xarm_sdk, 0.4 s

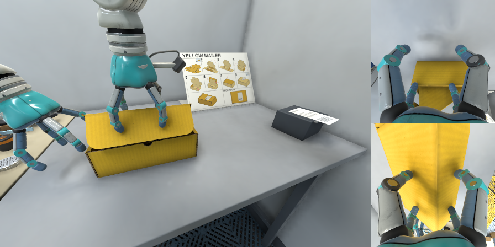R 441 103 959, 15 5 -99, -86 50 -10, 102, tips 0 -57 123, 59 0 123, 0 58 123, -57 0 123. L 413 274 894, 9 -34 -93, 49 83 -26, 107, tips 0 62 123, 62 0 123, 0 -58 124, -61 0 123. Base. Head 0 29. Camera 168 0 1084, 88 0 -48, 0 -100 0
right.set_servo_cartesian([441.2, 103.0, 959.4, -174.1, 6.7, -119.4])
right.set_gripper_position(685)
right.move_thumb(0.0, -56.7, 123.1)
right.move_index(58.6, 0.0, 122.7)
right.move_middle(0.0, 58.2, 122.8)
right.move_ring(-56.6, 0.0, 122.8)
left.set_servo_cartesian([413.0, 274.4, 894.1, -164.6, 14.2, 153.4])
left.set_gripper_position(718)
left.move_thumb(0.0, 61.6, 123.3)
left.move_index(61.8, 0.0, 122.9)
left.move_middle(0.0, -58.4, 123.8)
left.move_ring(-60.9, 0.0, 123.0)
base.move(0.0, 0.0, 0.0)
head.move(0.1, 28.7)

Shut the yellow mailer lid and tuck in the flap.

right.set_servo_cartesian([444.8, 103.3, 953.5, -173.4, 7.0, -119.6])
right.set_gripper_position(640)
right.move_thumb(0.0, -56.6, 122.8)
right.move_index(56.3, 0.0, 122.7)
right.move_middle(0.0, 51.8, 123.8)
right.move_ring(-57.1, 0.0, 123.0)
left.set_servo_cartesian([411.8, 276.6, 884.9, -166.7, 12.7, 152.9])
left.set_gripper_position(738)
left.move_thumb(0.0, 61.7, 123.3)
left.move_index(62.2, 0.0, 123.3)
left.move_middle(0.0, -61.8, 123.2)
left.move_ring(-62.2, 0.0, 122.7)
head.move(-0.1, 28.6)
